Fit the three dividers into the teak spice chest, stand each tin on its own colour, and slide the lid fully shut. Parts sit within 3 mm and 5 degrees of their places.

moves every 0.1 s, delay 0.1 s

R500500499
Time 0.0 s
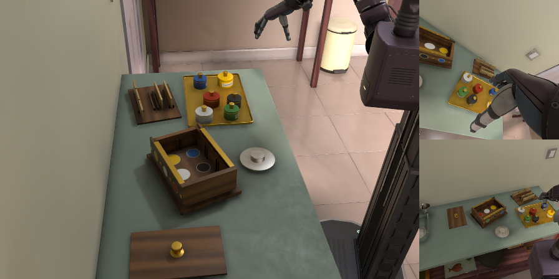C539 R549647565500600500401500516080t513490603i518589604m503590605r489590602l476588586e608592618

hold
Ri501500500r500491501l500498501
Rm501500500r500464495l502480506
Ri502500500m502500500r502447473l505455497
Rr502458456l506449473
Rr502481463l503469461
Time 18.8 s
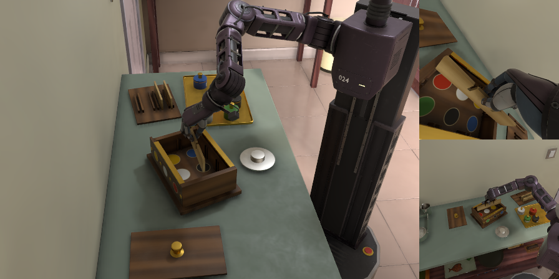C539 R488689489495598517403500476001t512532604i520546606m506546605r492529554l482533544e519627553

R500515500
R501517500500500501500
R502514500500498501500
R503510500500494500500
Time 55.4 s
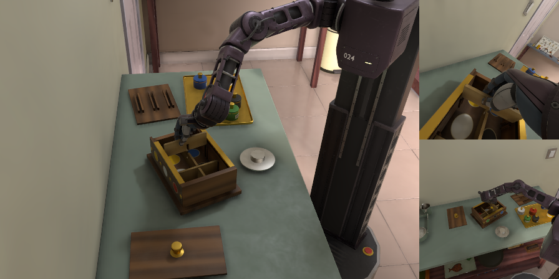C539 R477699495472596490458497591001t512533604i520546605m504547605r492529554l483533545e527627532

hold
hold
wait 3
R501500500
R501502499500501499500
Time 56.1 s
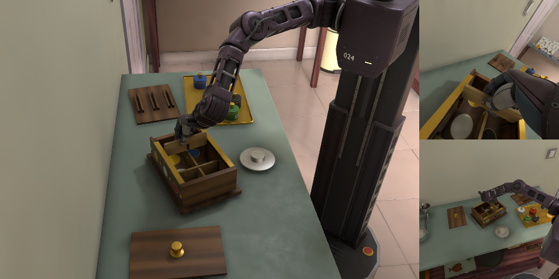C539 R477699495472595490458498591001t512533604i520546605m504547605r492529554l483533545e527627532

R501506499
R502509500
R502514500
R502518500
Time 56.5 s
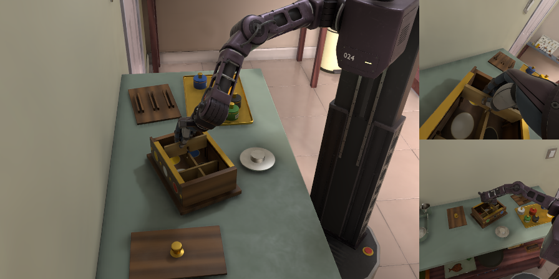C539 R477703495473596490459498591001t512533604i520546605m504547605r492529554l483533545e527630531

R502520500
R501523500
R501523500
R501520500
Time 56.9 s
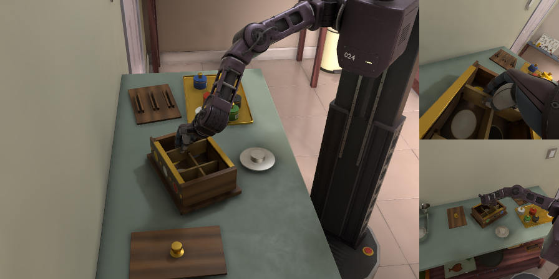C539 R477709495473596490459498591001t512533604i520546605m504547604r492529554l483533545e529636529

R502516500
R502513500
hold
hold
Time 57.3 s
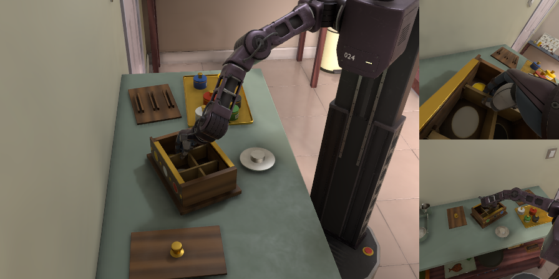C539 R477713495473596490459498591001t512533604i520546605m504547604r492529554l483533545e530639529

R501504500
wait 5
Rt501511496i499495498m500495498r500499501
Rt500499500i500499500m500499500r500500501
Rt500498500i500502500m500502500r500500499
R501504500t500496500i500504500m500504500r500501499
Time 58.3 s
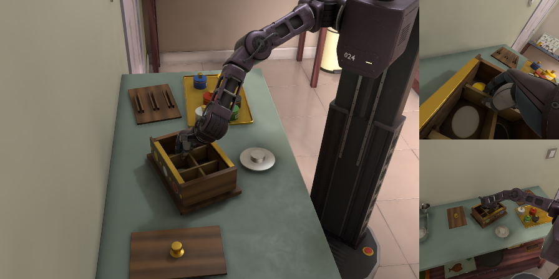C539 R477713495473596490459498591003t512531604i521547605m504548605r492529555l483533545e530640529

Rt500494500i500507500m500507500r500501500l500500501
Rt500494500m500507500r500502502
Rm501502500r500503501l500500503
Ri499501500l500500503
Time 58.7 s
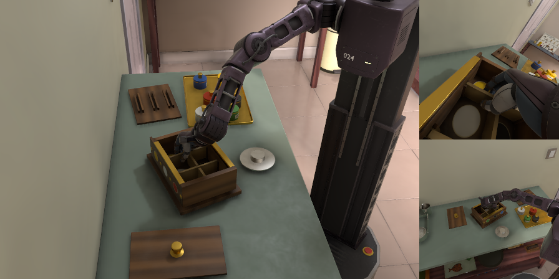C539 R477714495473596490459498591016t512525604i521554605m504555605r492531555l482533546e530640528

R501493500t501500500m501499501l500500503e501492498
R501481500r499501500e496482502
R502468500l500500502e492472505
R503459501r500501500e490466510
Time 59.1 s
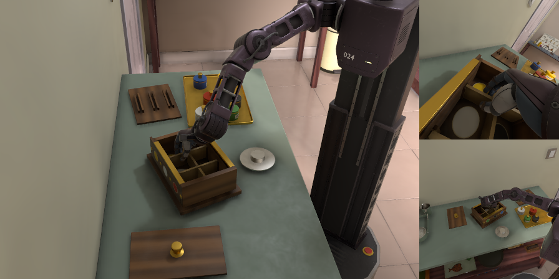C539 R477710495473596490459498591017t513525604i520554605m505554606r492533555l482533549e529634529

R505460507501496500500e489460515
R510469516501490500500e485458524
R514483524501484500500e484461533
R517493527501481499500e486469534
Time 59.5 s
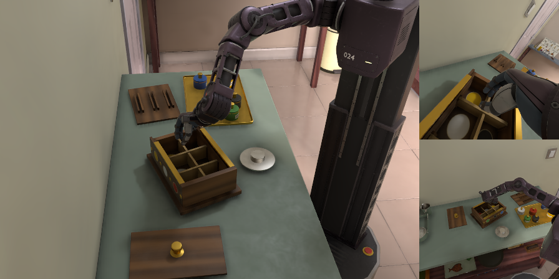C539 R479696499473596488451497587017t513525604i520554605m505554606r492534555l482533550e523618538

R517499528501480499500e488477534
R517501526502480499500e489484535
R516500525502480499500e488491539
R516500524501480499500e488497541
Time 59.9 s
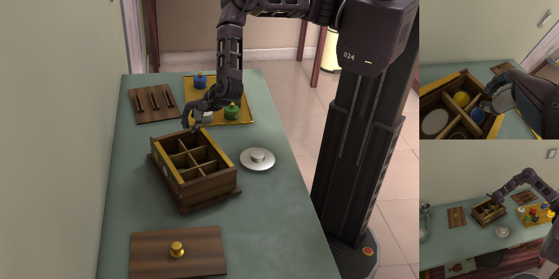C539 R485695508477596484432496573017t513525604i520554605m505554606r492534555l482533550e519611549

R515500523501479499500e489501544
R514500522501479500500e491504544
R514500522501480500500e493507545
R514499521501480500500e496507544
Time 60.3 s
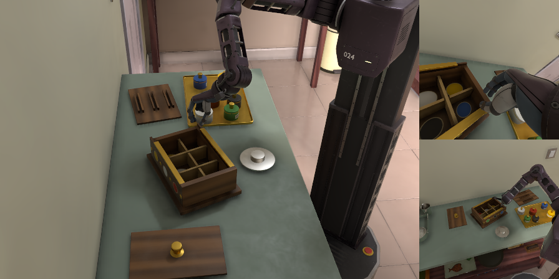C539 R491695519484596479412496547017t513525604i520554605m505554606r492534555l482533550e514612570

R513499521501480499500e498510549
R513500521502480499500e501514549
R513500521501480500500e504517552
R513501520501479500500e508521554
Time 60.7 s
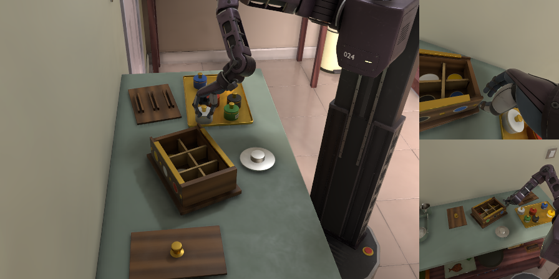C539 R495695526490597477403496524017t513525604i520554605m505554606r492534555l482533550e514615584

R513500520501479499500e513525557
R513500520501480499500e517526556
R513500520501480500500e521526554
R513500521501479500500e527526551
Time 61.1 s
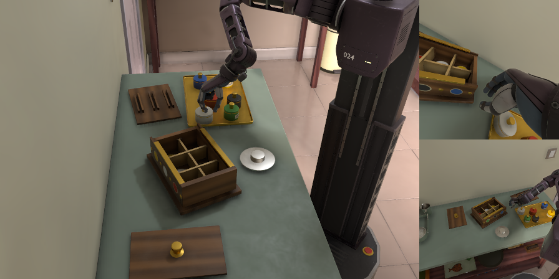C539 R501695535499597477400497493017t513525604i520554605m505554606r492534555l482533550e520626611

R513500521501479500500e530524548
R513500521501479500500e530518543
R513501521501479500500e531511537
R513501522502479500500e530505532
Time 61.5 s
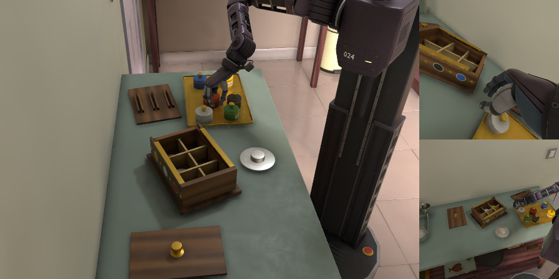C539 R506696544505598479407497464017t513525604i520554605m505554606r492534555l482533550e532633628

R513501521502479499500
R514503522502479499500
R514505522501479499500
R515507523501479500500
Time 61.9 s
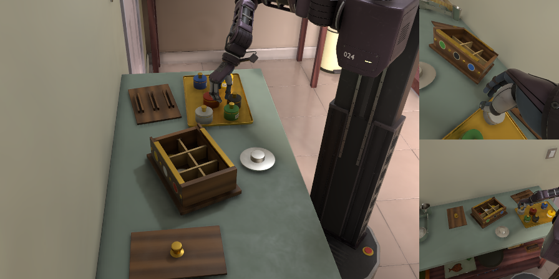C539 R511697553511598484421499439017t513525604i520554605m505554606r492534555l482533550e543633638

R515508523501480500500
R515510523501481500500
R512509519501485500500e509487505
R509507514501491500500
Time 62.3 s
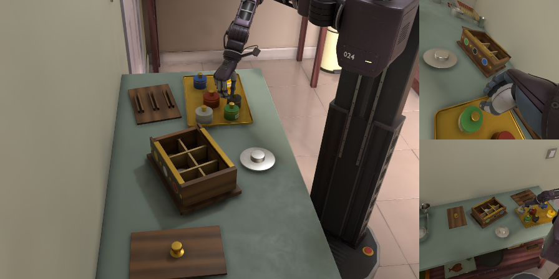C539 R516699562515598487437499422017t513525604i520554605m505554606r492534555l482533550e548628642

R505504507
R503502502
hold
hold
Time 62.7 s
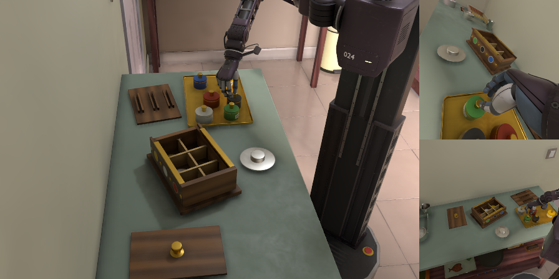C539 R519701566516598489443500418017t513525604i520554605m505554606r492534555l482533550e550626643

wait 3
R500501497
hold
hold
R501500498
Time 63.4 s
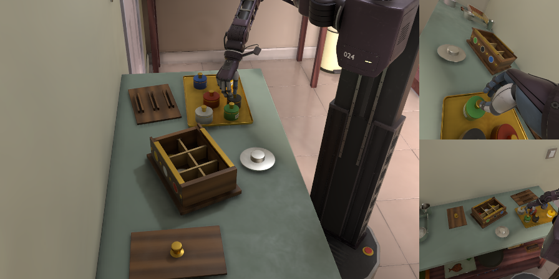C539 R518702566516598489443500417017t513525604i520554605m505554606r492534555l482533550e549627643

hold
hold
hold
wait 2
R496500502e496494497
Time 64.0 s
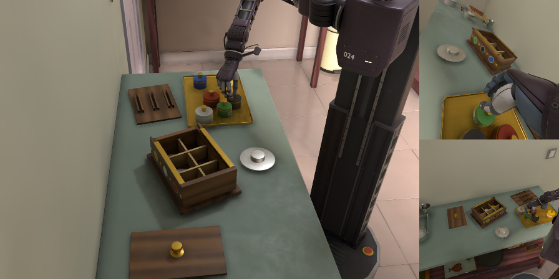C539 R519702566516598489443500418017t513525604i520554605m505554606r492534555l482533550e549627643

R491500505
R488500508
R488501508
R491500506
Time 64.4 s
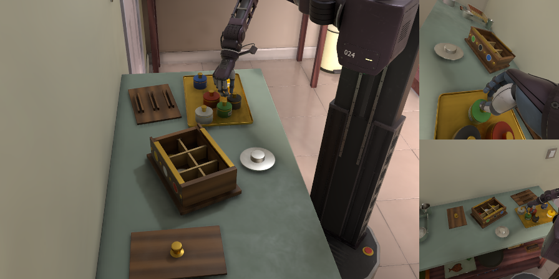C539 R515702568516598489444500417017t513525604i520554605m505554606r492534555l482533550e548624642

R495500503
R498499501
hold
hold
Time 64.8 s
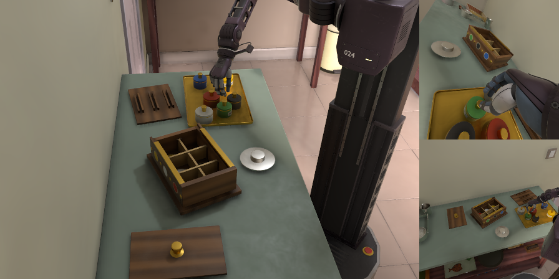C539 R513702570516598489444500417017t513525604i520554605m505554606r492534555l482533550e548623642

hold
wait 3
R500509498500499500500t500494500i500505500m500506500
R500517499
R500522499
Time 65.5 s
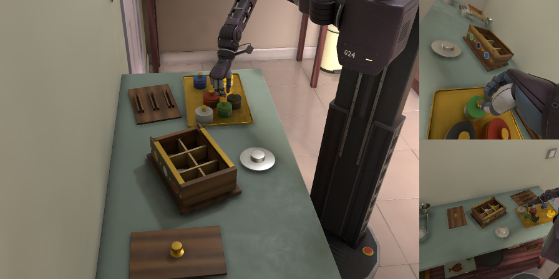C539 R512704570516598489444500417022t513522605i520557605m505557606r492534555l482533550e548624641

R501521498i500502500
R501517498
R501511498
R501506499
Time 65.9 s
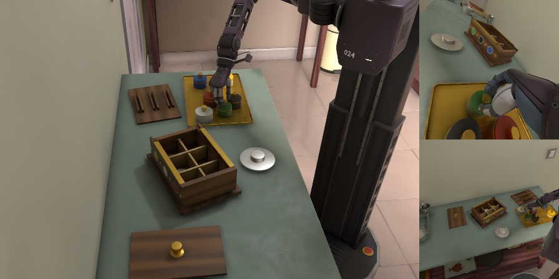C539 R512712570516598489444500417028t513519604i520560605m505560606r492534555l482533550e543625638

hold
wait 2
Rt500505500i500495500m500494500
hold
Rt500505500i500495500m500494500
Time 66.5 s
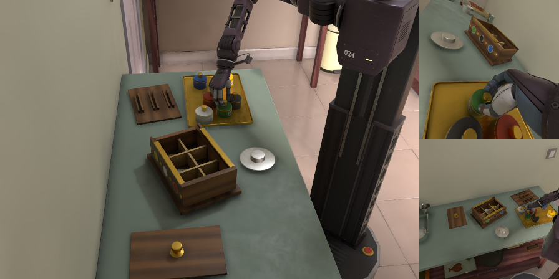C539 R512713570516598489444500417023t513521604i520557605m505557606r492534555l482533550e542626638

Rt500501500i500499500m500499499
Rt500505499i500497500m500497499l500500499
Rt500502500m500499500l500500499
Rt500504499i500498499m500497499
Rt501509497i499496498m500495498r500500498l500500498
Rt501514495i499494498m499493497
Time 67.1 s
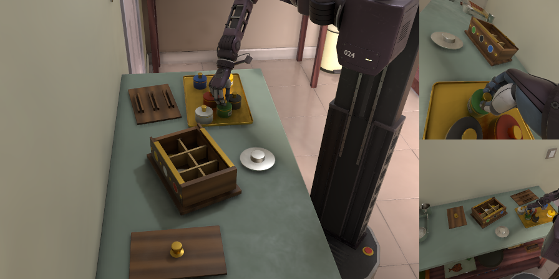C539 R512713570516598489444500417014t513526604i520553605m506552605r492534555l482533549e542626638

Rr500500497l501500498
R501494498i499494499l501501498
R501485498t501510497i499494498m500494498r500500498
R502472498i499493498r500500498l500500498
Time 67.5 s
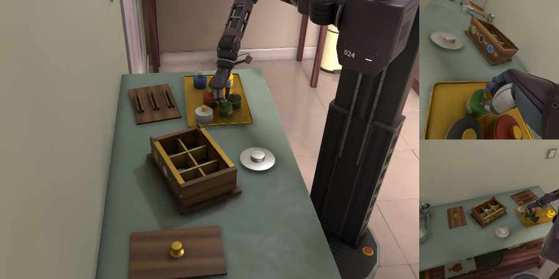C539 R512711570516598489444500417010t513529603i519552605m505551604r492534552l483533547e544625639

R502458498m500493498r500500498l500500498e522495514
R501451493500499500500
R500449484500498500500t500511497m500494498r500500498l500500498
R498459469500498500500t500509498i500495499m500495498l500501499
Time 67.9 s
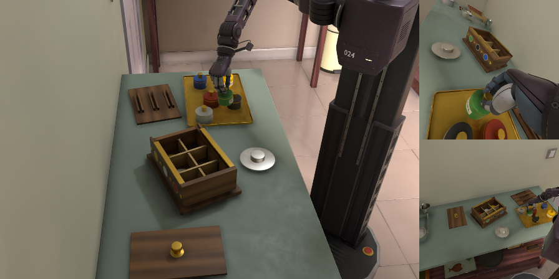C539 R512697570516598489444500417010t513528603i519552605m505550605r492534550l482534545e550623643

R495474454500498500500t500508498m500496498r500501498l500501499
R494489443t500506498i500497499m500497498
R494497439500498500500t500504499i499498499m500498499
R494499439t500502499i499499499r499502500
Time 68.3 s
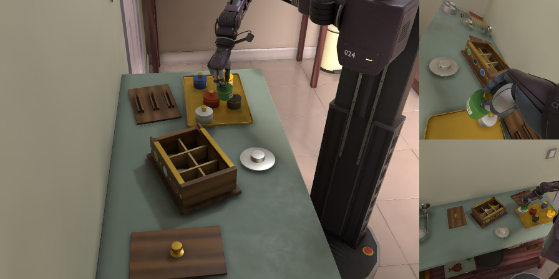C539 R511685551516598490447500415011t513528604i520552605m505551605r492534548l482535543e537625633

R495499440500498500500t500502500m500498500r499501501l500500501
R495499440r500500502l500500502
R495500440500498500500t500507498i500497499m500497498r500500501l500500501
R495500440m500497498
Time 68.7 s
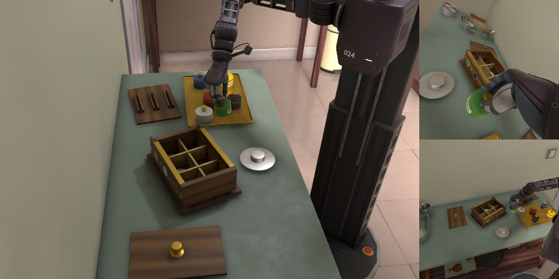C539 R508685528517598491449501414012t512527604i519552605m505551605r492535549l482535545e522630614

R495500441499499501500t500505499i500498500m500497499e477507448
R495499441499498501500t500505499i500497500e481504446
R495499441t501507498i499496499m500495498r500500499l500500499e485503444
R495500443t501505498i499497499m500496498
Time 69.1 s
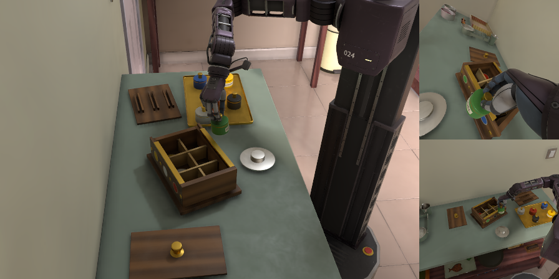C539 R506686504517598491451501413011t512528604i520552605m505551605r492535549l482535545e514632592

R496501445500499501500t501504499m500497499
R496503453t500502500i500499500m500498500r500500501l501500501
R497504461t500503500l501499502
R498504472499499500500r500500502
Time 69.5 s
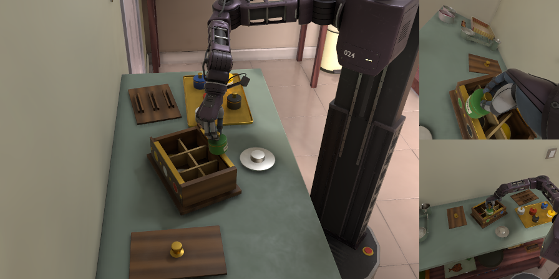C539 R504686483517598492452501412012t512527604i520552605m505551605r492535549l482535544e513635572

R499502482t500502499m500499499
R500501491i500499500r500499502l500500501
Rt500501500l500500502
R502500499500500501500r500499502
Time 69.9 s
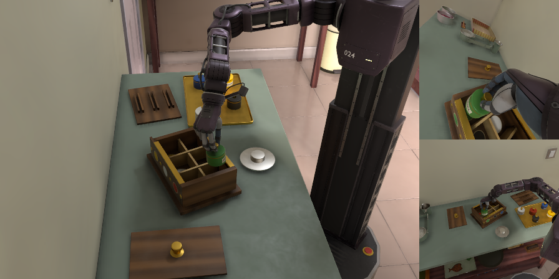C539 R503688476518598491453500412012t512526604i520552605m505551605r492534551l482534546e513636567

Rt500501500m500499500
Rr500500501l500499501
Rr500500501
R501498501l500500501
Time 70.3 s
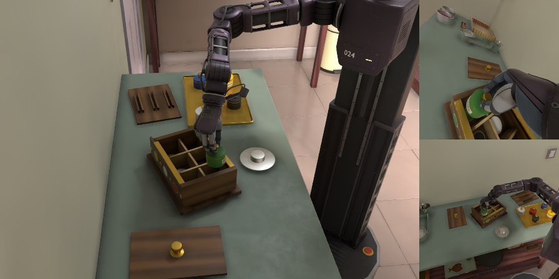C539 R503688476517598491453500412013t512526605i520552605m505551606r492534553l482533548e514636567

Ri499500500r500500501
Rt501501500
hold
hold
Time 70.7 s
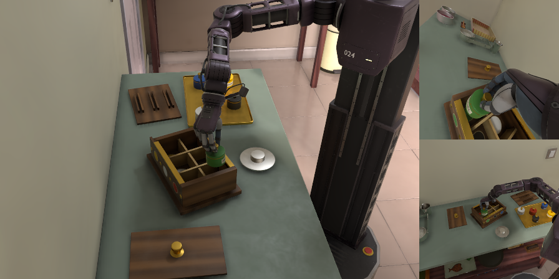C539 R503688476517598491453500412013t513526605i519552606m505551606r492534554l482533549e513636567

Ri501500500
hold
R502499502t499501500
hold
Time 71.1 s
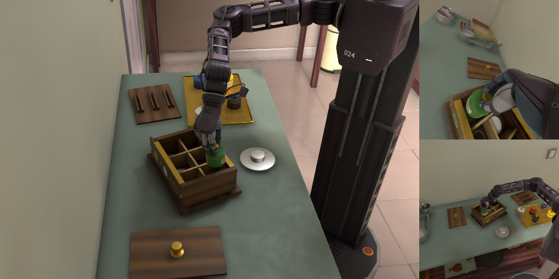C539 R503688476517598491453500412013t513525605i520552606m505551606r492534554l482533549e513636567

hold
hold
R502501500500500502500t500501499
R502503500500500503500
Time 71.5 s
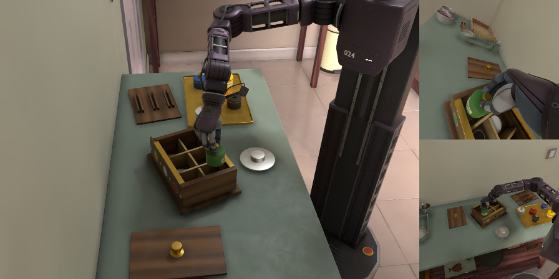C539 R503688476517598491453500412014t512525605i520552606m505551606r492534554l482533549e513636567

R502510500500500503500
R501516500
R501524500e501507497
R501529500
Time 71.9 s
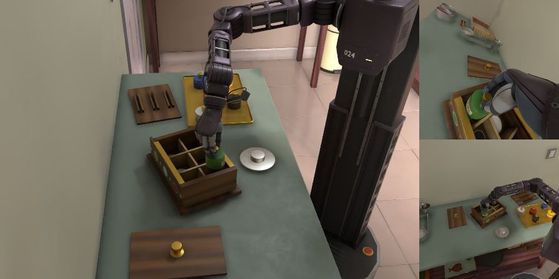C539 R503691476514599491453499412014t512525604i520552606m505551606r492534554l482533549e514637567

R502530500
R502530501
R502525501
R501519500
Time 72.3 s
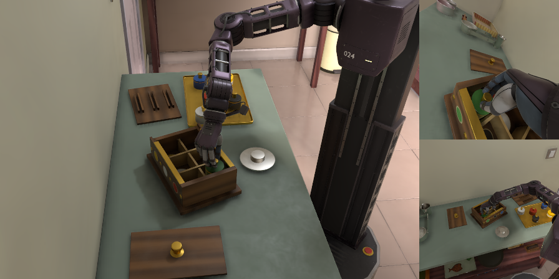C539 R503705476514599491453499412014t512525604i520552606m505551606r492534554l482533549e515643565

R501511500
R502506500
hold
hold
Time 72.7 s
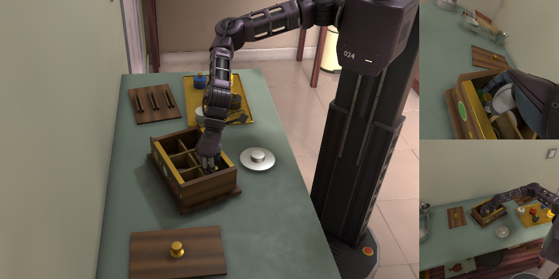C539 R503709476514599491453499412014t512525604i520552606m505551605r492534554l482533549e515645564

hold
hold
hold
hold
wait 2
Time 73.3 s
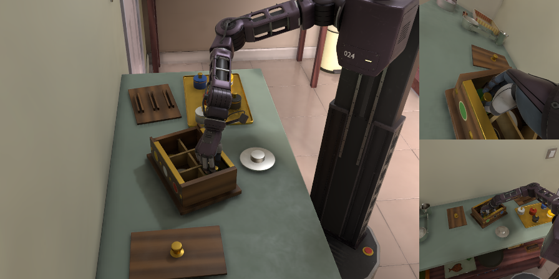C539 R503710476514599491453499412013t512525604i520552606m505551605r492534554l482533549e515645564

R501500500
Rt500501500
Rt500498500i500502500m500502500
Rt500495500i500504500m500505500
Rt500496500i500504500m500504500
Rt500499500i500503500m500504500r500500501l500500501
hold
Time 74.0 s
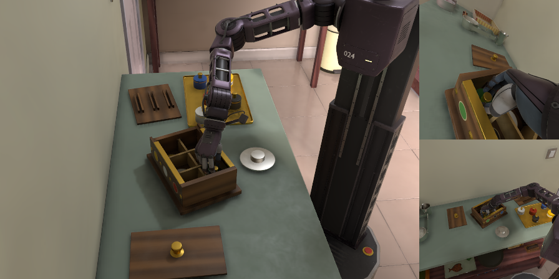C539 R503710476514599491453499412022t512522604i520556606m505555605r492534554l482533549e516645564

Rr500500501
R502494500
R502485500
R501474502t500499500
R501465504
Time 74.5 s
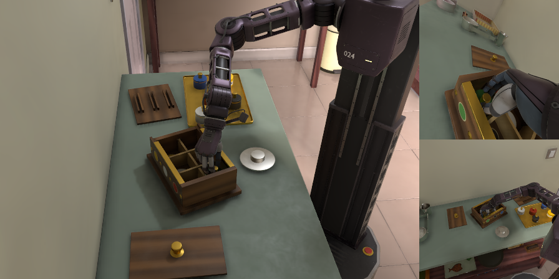C539 R503707476514599491453499412022t512522604i520557606m505557605r492534555l482533550e515644565

R501467515500502500500
R502477529500504500500
R501490544500507500500
R501497554500508500500e501492551
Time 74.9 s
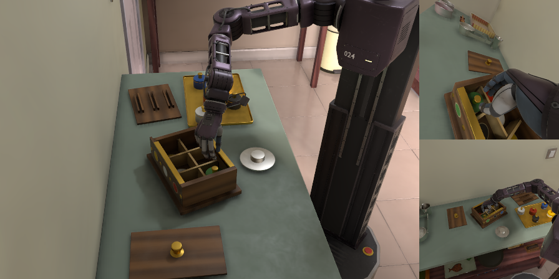C539 R503695484513599490450498413023t512522604i520557606m505557605r492534555l482533550e513638577

R501500558500509499500e505492555
R501500557500509499500e509493555
R501500557500510499500e512492552
R501500558500510499500
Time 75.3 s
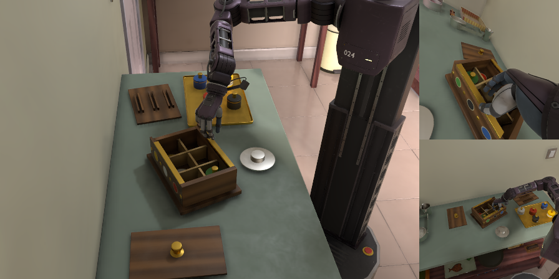C539 R502695504512599488441498419023t512522604i520557606m505557605r492534555l482533550e515636593

R501500557500511499500
R501500557500511499500
R501500557500511499500
R500501557501510499500
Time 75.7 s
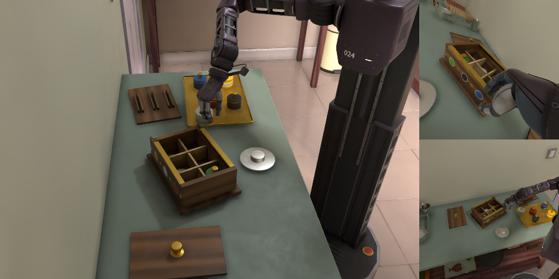C539 R502695530511598486428498431023t512522604i520557606m505557605r492534555l482533550e525631618

R500501556501510499500
R500501558501511499500
R501501557500510500500
R501503557500510500500
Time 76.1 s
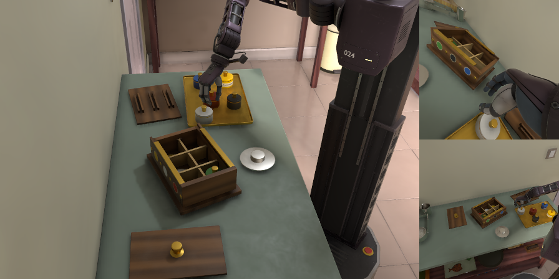C539 R501696550511598485420499440023t512522604i520557606m505557605r492534555l482533550e534625630

R500506555500509499500e533485526
R500509551500508499500
R500510544500507500500
R500510536501506500500
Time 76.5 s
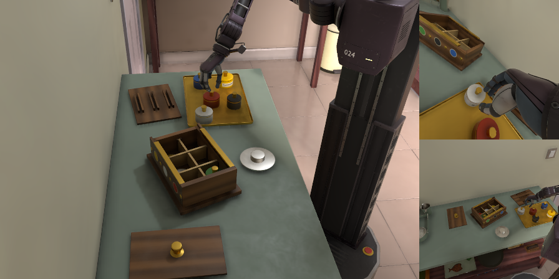C539 R501698574509598483412500452023t512522604i520557606m505557605r492534555l482533550e549619642

R500508525
R500506515
R500504508500501500500
hold
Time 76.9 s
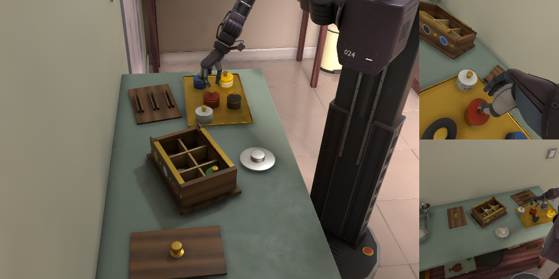C539 R501701584508598483410500456023t512522604i520557606m505557605r492534555l482533550e552617643

R500500500
hold
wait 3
R500500497
hold
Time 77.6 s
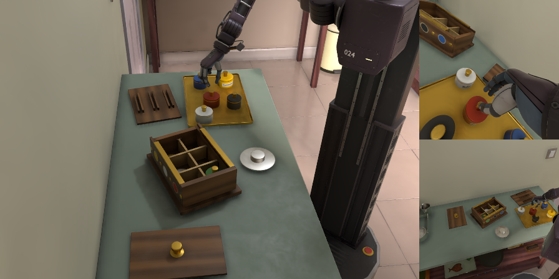C539 R501702585508598483410500456023t512522604i520557606m505557605r492534555l482533550e552617643

R500500497
hold
hold
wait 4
R501508502t500497500i500503500m500503500
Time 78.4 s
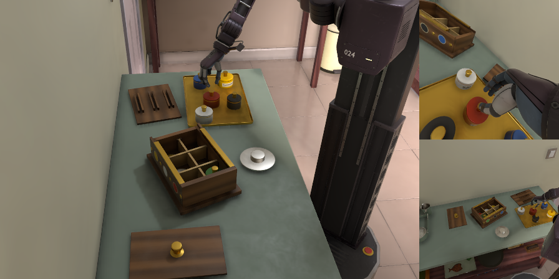C539 R501702585508598483410500456023t512522604i520557606m505557605r492534555l482533550e552618643

R501517504
R500522504
R500521502
R500517500
